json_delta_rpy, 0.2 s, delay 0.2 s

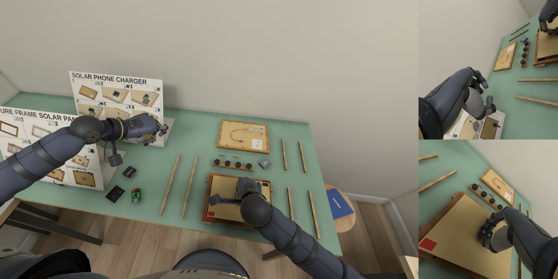R 366 -80 50, -1 0 -100, 100 -5 -1, 23, tips 15 27 124, 24 65 125, 6 65 125, -10 43 56, -22 42 51. L 494 231 190, 33 -9 -94, -57 78 -27, 10, tips 18 -29 106, 18 -65 107, 7 -43 74, -10 -40 66, -21 -39 59. Base. Camera 125 8 677, 62 6 -79, 10 -99 0

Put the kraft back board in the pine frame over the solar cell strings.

{"right": {"position": {"x": 0.4, "y": -0.4, "z": -5.8}, "rotation": {"roll": -0.5, "pitch": 0.4, "yaw": 0.0}, "grip": 0.09}}
